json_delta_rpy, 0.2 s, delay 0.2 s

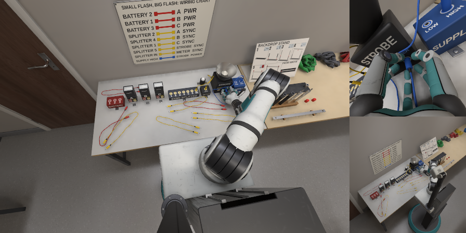R 614 -346 806, 93 -1 -36, -36 1 -93, 33, tips 0 -25 147, 26 -9 148, 14 19 147, -14 19 147, -27 -10 148. Base. Camera 3 173 1741, 44 -7 -90, -17 -99 0

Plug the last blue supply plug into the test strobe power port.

{"arm": {"position": {"x": -14.3, "y": 0.2, "z": 0.3}, "grip": 0.31, "thumb": {"thumb_x": 0.0, "thumb_y": 0.8, "thumb_z": -1.5}, "index": {"index_x": 3.0, "index_y": -0.7, "index_z": -0.4}, "middle": {"middle_x": 1.9, "middle_y": 2.7, "middle_z": 0.7}, "ring": {"ring_x": -1.5, "ring_y": 2.2, "ring_z": -0.2}, "little": {"little_x": -3.4, "little_y": -0.8, "little_z": -0.3}}}
